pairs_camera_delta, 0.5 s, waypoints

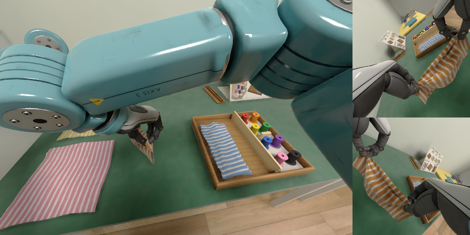R -78 60 319, 0 74 67, 67 -50 55, 0, tips 17 38 124, 22 53 123, 5 49 118. L -195 -41 430, 0 74 67, -88 32 -35, 0, tips 18 -40 124, 21 -55 124, 5 -47 118. Base. Head 0 42. Camera 1198, 0 -74 -67

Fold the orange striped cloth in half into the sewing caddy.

R: position x=+0 y=+0 z=+1 thumb thumb_x=+0 thumb_y=+11 thumb_z=-3 index index_x=-1 index_y=-8 index_z=-4 middle middle_x=+0 middle_y=-4 middle_z=-3 | L: position x=+0 y=+0 z=+0 rotation rx=+0.0 ry=-0.1 rz=-0.1 grip=+1 thumb thumb_x=+0 thumb_y=-8 thumb_z=-3 index index_x=-1 index_y=+9 index_z=-4 middle middle_x=+0 middle_y=+2 middle_z=-1 | base forward=-2 left=+1 turn_left=-16.1
